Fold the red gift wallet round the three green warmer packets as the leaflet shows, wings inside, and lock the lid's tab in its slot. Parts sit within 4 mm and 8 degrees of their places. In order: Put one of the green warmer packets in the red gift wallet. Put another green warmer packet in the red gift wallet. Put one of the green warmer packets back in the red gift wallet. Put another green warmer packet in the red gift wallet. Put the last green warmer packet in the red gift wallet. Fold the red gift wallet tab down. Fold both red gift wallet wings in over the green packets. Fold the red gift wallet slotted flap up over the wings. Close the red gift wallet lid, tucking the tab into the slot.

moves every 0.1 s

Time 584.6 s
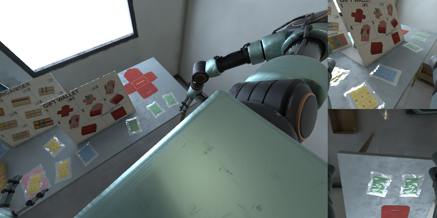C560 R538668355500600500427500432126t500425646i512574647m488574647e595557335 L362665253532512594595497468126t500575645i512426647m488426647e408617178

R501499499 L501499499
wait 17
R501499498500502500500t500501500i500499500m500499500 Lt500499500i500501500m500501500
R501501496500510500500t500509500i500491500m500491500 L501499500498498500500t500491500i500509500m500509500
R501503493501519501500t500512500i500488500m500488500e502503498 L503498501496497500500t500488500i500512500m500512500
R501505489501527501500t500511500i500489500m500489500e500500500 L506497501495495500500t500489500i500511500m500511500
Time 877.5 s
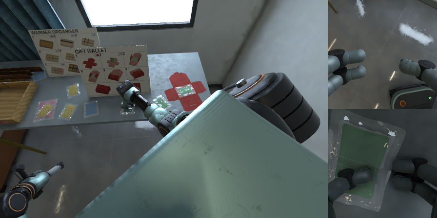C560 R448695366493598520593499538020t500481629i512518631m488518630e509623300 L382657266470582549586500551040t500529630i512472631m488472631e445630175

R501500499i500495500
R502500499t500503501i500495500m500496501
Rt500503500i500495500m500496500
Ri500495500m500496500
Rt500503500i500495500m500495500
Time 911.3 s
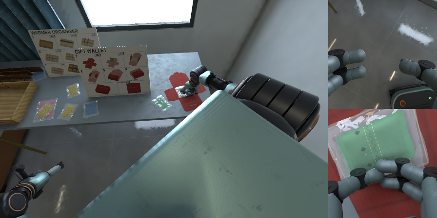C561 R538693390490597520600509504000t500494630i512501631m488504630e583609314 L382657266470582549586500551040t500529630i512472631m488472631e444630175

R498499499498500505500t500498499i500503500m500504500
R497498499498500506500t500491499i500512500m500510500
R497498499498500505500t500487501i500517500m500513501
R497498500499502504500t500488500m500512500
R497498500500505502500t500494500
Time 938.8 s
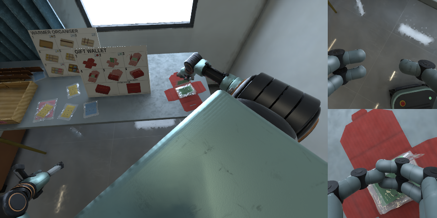C561 R533674407496590543599509491000t500494629i512501631m488502630e581606320 L382657266470582549586500551040t500529630i512472631m488472631e444630175

R503501487
R504503487
R505504486
R505505487
R504506488499500500500
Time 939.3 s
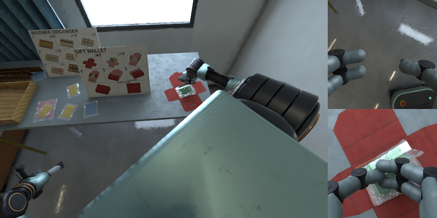C561 R535676401496590543599509491000t500494629i512501631m488502630e586604317 L382657266470582549586500551040t500529630i512472631m488472631e444630175

R504508488
R503507489499500500500
R502504492499500500500
hold
R500499499
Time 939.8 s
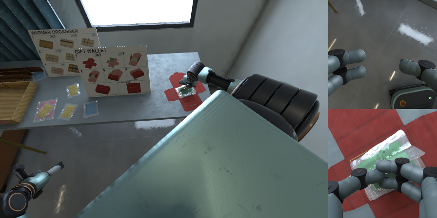C561 R536679397496591541599509490000t500494629i512501631m488502630e588604315 L382657266470582549586500551040t500529630i512472631m488472631e444630175

hold
hold
hold
hold
hold
hold
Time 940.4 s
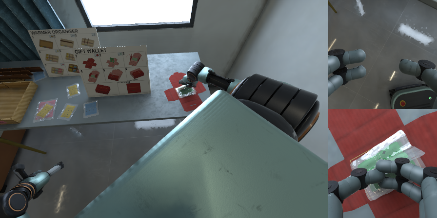C561 R536679397496591541599509490000t500494629i512501631m488502630e588604315 L382657266470582549586500551040t500529630i512472631m488472631e444630175

hold
hold
hold
hold
hold
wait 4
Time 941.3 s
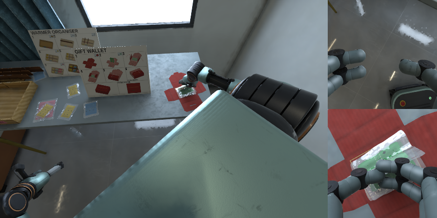C561 R536679398496591541599509490000t500494629i512501631m488502630e588604315 L382657266470582549586500551040t500529630i512472631m488472631e444630175

R502502495497501501500
R503506491495502501500
R504509490493502501500
R504511489492502501500
R504511490492501501500
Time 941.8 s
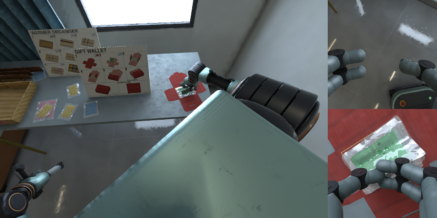C561 R537684393496595531599509487000t500495629i512501631m488502630e587605315 L382657266470582549586500551040t500529630i512472631m488472631e444630175

R503511491493501501500
R502510493494501501500
R501510495495501501500
R501510496497501500500
R501509497498501500500
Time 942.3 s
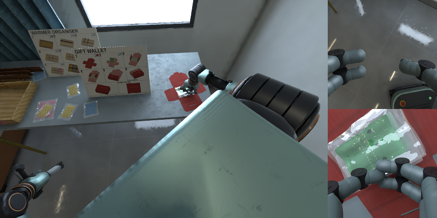C561 R538690391495597523598509484000t500495629i512501631m488502630e584608315 L382657266470582549586500551040t500529630i512472631m488472631e444630175

R501506497
hold
R500499499500500500500
hold
hold
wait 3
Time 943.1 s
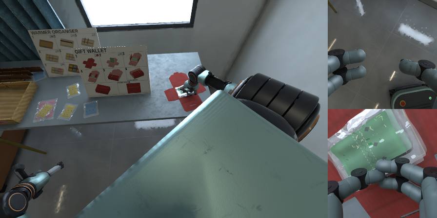C561 R538691390495597522598509484000t500495629i512501631m488502630e583609314 L382657266470582549586500551040t500529630i512472631m488472631e444630175

hold
hold
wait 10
R499498499499500502500t500503498i500497498m500500499
R498498500499500505500t500497499i500504499m500505500
R497498500499500507500t500490501i500513500m500513501
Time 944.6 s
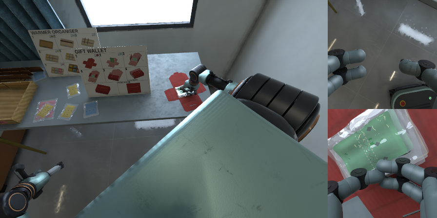C561 R538691391491597521598513484000t500494628i512502630m488504630e584608315 L382657266470582549586500551040t500529630i512472631m488472631e444630175

R497499499499500506500t500486502i500517500m500515501
R497499499t500488501m500513500
R497498500t500494500m500507500
R497498500500500499500i500503500
R497498500
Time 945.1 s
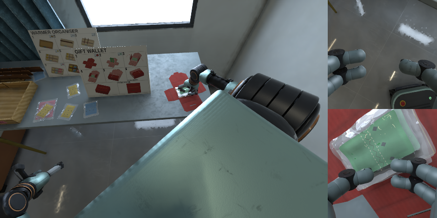C561 R536690391488597520597516484020t500481629i512518631m488518630e584608315 L382657266470582549586500551040t500529630i512472631m488472631e444630175

R496499499500500499500
R496499499499500498500
R498499499499500495500
R499499500499500491500
R499500499498500489500
